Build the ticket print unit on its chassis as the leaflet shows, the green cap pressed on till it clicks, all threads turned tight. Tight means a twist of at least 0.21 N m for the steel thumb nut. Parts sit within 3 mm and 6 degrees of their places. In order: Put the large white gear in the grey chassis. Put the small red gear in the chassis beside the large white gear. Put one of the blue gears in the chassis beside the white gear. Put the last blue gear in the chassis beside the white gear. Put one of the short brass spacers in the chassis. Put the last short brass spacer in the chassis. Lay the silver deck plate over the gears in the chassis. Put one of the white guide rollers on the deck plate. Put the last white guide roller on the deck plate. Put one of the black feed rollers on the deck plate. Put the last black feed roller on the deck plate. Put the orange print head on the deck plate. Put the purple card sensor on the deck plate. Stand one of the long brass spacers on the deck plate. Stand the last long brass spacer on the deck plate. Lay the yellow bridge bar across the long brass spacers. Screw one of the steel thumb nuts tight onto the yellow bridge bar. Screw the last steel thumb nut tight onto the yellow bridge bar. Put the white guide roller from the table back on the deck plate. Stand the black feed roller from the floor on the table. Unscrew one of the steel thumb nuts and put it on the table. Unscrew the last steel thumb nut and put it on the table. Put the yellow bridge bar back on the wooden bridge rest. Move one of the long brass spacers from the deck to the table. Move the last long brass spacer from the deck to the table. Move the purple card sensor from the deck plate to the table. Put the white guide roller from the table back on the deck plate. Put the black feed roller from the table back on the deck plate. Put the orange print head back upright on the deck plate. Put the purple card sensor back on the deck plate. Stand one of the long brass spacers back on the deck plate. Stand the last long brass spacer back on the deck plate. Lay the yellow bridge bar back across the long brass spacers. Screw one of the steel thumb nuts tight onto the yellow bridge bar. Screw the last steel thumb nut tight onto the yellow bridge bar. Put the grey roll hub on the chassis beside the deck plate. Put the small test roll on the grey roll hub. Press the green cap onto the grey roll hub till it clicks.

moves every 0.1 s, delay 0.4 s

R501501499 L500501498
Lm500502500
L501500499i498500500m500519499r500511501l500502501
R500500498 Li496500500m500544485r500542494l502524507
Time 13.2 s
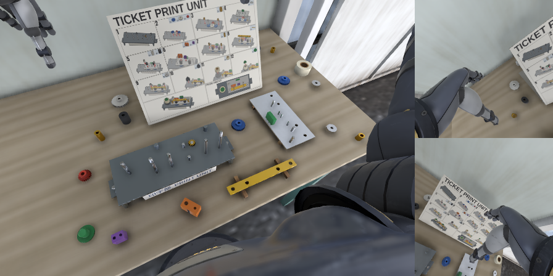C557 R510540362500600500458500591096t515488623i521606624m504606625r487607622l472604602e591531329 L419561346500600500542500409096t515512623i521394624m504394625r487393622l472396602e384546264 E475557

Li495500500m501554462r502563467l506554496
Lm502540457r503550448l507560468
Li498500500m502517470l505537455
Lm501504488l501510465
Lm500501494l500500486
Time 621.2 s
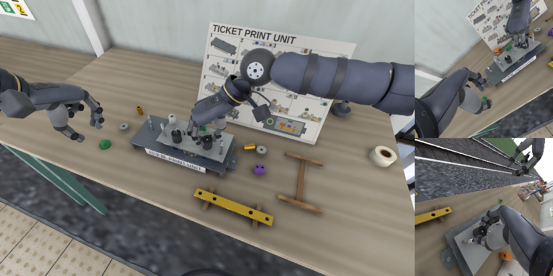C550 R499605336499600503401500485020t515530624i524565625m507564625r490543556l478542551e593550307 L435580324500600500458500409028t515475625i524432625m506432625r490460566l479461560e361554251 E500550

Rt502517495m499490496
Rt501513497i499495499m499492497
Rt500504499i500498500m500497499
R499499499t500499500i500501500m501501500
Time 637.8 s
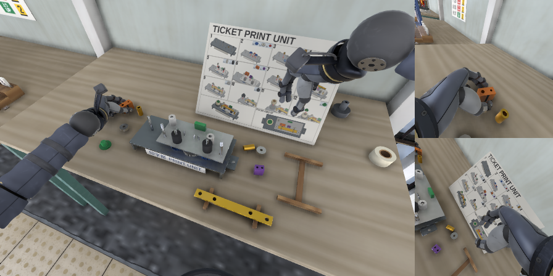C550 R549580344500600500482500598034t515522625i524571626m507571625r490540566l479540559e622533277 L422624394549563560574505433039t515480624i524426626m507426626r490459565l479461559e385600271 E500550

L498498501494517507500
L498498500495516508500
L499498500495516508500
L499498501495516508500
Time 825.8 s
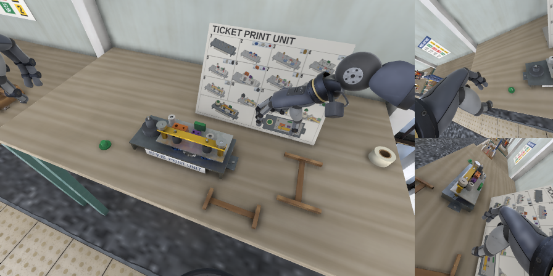C550 R550604347499600501411499546075t515502625i524592625m506592625r490540566l479539559e624548278 L409560334500600500518500402036t515479624i524428625m506428625r490460566l479461560e361544251 E500550

R552506492500494499500
R552506491500495499500
R552506491500495499500
R552506492500495499500e501501499
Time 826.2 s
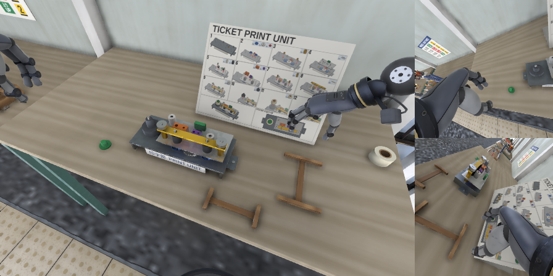C550 R573606344499600500408499538075t515502625i524592625m506592625r490540566l479539559e630551266 L409560334500600500518500402036t515479624i524428625m506428625r490460566l479461560e361543251 E500550

R551506492500495500500e499500503
R551506492500496500500e498501506
R550508491499498499500
R544509492499499499500
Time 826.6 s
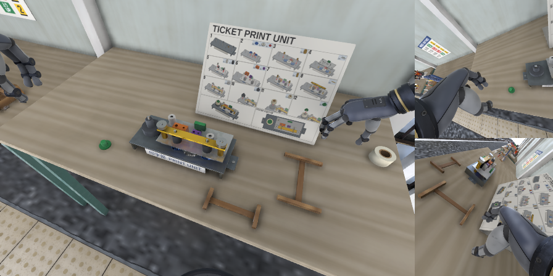C550 R596609341499600501405499531075t515502625i524592625m506592625r490540566l479539559e633553258 L409560334500600500518500402036t515479624i524428625m506428625r490460566l479461560e361543251 E500550

R535511493500499499500
R523513495
R512513497
R504508498
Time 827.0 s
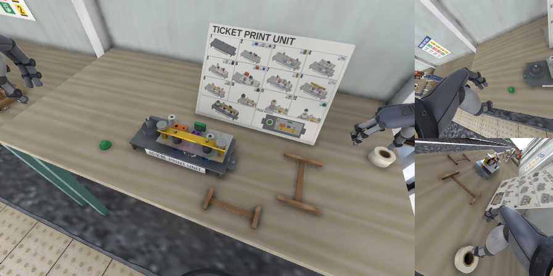C550 R616611339499600500403499526075t515502625i524592625m506592625r490540566l479539559e634553256 L409560334500600500518500402036t515479624i524428625m506428625r490460566l479461560e361543251 E500550

hold
R498500498
hold
hold
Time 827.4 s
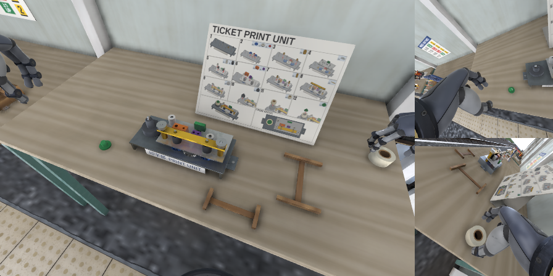C550 R630617337499600500403499525075t515502625i524592625m506592625r490540566l479539559e633555258 L409560334500600500518500402036t515479624i524428625m506428625r490460566l479461560e361543251 E500550

hold
R498506500t500504500i500494500m500495500
R499512501
R499514500t500504500i500495500m500495500
R498513499t500504500i500495500m500495500
R498508499t500504500i500495500m500495500
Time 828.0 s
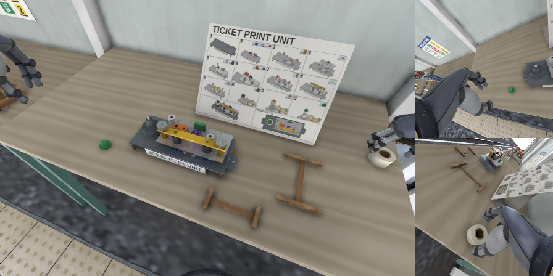C550 R631618337500600500403500525075t515502625i524592625m506592625r490540566l479539559e633555258 L409560334500600500518500402036t515479624i524428625m506428625r490460566l479461560e361543251 E500550

Rt500504500i500495500m500495500
Rt500504500i500495500m500495500
Rt500504500i500495500m500495500
Rt500504500i500495500m500495500
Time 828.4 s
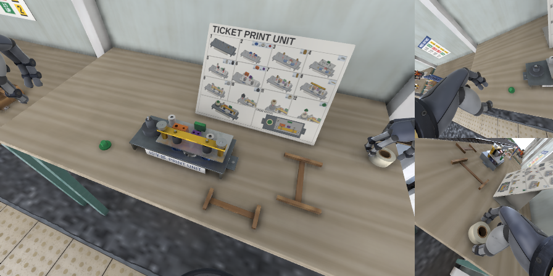C550 R631623337500600500403500525064t515506625i524585625m506586625r490540566l479539559e632556260 L409560334500600500518500402036t515479624i524428625m506428625r490460566l479461560e361543251 E500550

Rt500499500i500500501m500495500
Rt500503500i500499500m500499500
Rt500511499i500496499m500497499r500501498l500501499
Rt501518498i499492499m500494498r500500497l501500497
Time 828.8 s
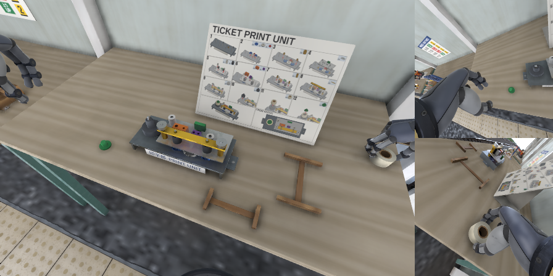C550 R631624338500600500403500525054t515511625i524579625m506580625r490540566l479539559e632557260 L409560334500600500518500402036t515479624i524428625m506428625r490460566l479461560e361543251 E500550

Rt501518498i499492499m500492498r500500497l501501497
Rt501519498i499490499m500490498r500500497
Rr500500497l501500498
R498499498t501518497i499490498r500500497l500500498
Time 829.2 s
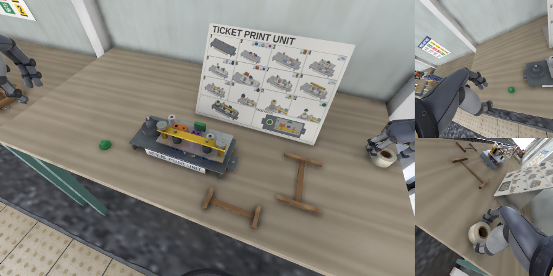C550 R631624338500600500403500525051t515511625i524577625m506578626r490540565l479539559e632557260 L409560334500600500518500402036t515479624i524428625m506428625r490460566l479461560e361543251 E500550

R497499498r500500497l500500498
hold
R498499498i499491499r500501497l500501498
hold
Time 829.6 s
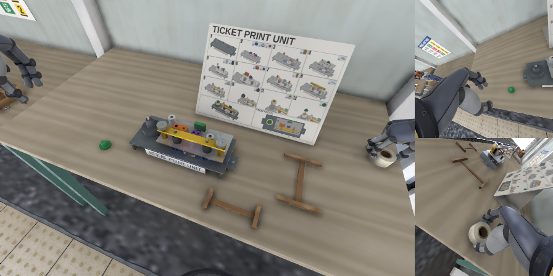C550 R631624338500600500403500525049t515513625i524577626m506577625r490540561l479540556e632557260 L409560334500600500518500402036t515479624i524428625m506428625r490460566l479461560e361543251 E500550

hold
R497489498r499501499l500501499
R494479499
R481472501
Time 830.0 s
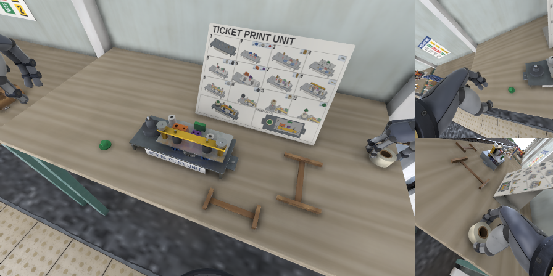C550 R631624338500600500403500525049t515512624i524576625m506577625r490541558l479540553e632557260 L409560334500600500518500402036t515479624i524428625m506428625r490460566l479461560e361543251 E500550

R467471502r500502499
R455475504e499493505
R449483505e498495508
R446489506500501500500e497498512
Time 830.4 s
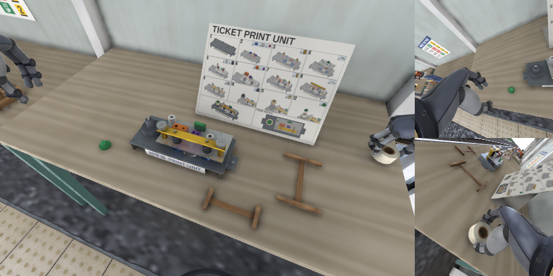C550 R629618338500600500403500525049t515512624i524576625m506577626r490542557l478542552e633555259 L409560334500600500518500402036t515479624i524428625m506428625r490460566l479461560e361543251 E500550

R445492506e496500515
R444492506500501500500e494500518
R445492505500501500500e494499520
R445492505500501501500e492499522
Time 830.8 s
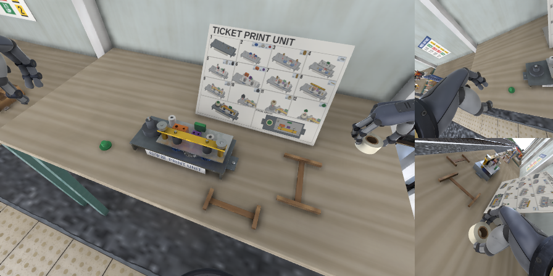C550 R613610340500600500403500525049t515512624i524576625m506577626r490543556l478542551e633553257 L409561334500600500518500402036t515479624i524428625m506428625r490460566l479461560e361543251 E500550

R445492505500502501500e490498524
R445493506e489497525
R445492506500501500500e487496528
R445492506500501500500e484496531
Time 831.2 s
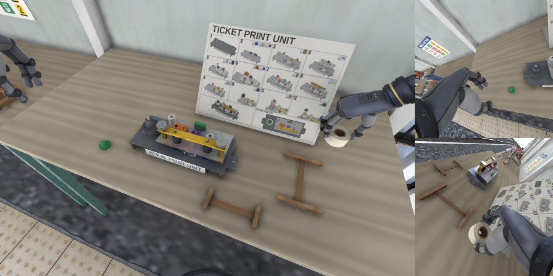C550 R587605343501600500404501526049t515512624i524576625m506577626r490543556l478542551e632552262 L409560334500600500518500402036t515479624i524428625m506428625r490460566l479461560e361543251 E500550

R445492506
R445492505501502500500
R445492505t502519497
R445492505e475495532
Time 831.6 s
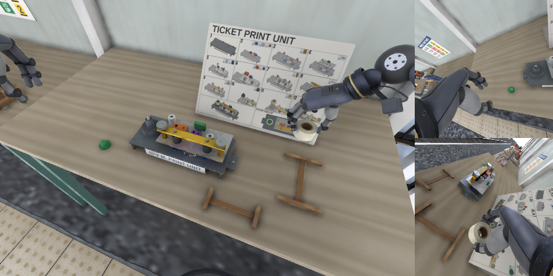C550 R564602346500600499404500528049t515513624i524576625m506577626r490543556l478542551e628549272 L410560334500600500518500402036t515479624i524428625m506428625r490460566l479461560e361543251 E500550

R445492506500501501500e473493531
R446492506500502500500e470491530
R446493506e468494529
R445492506501501500500e465494528
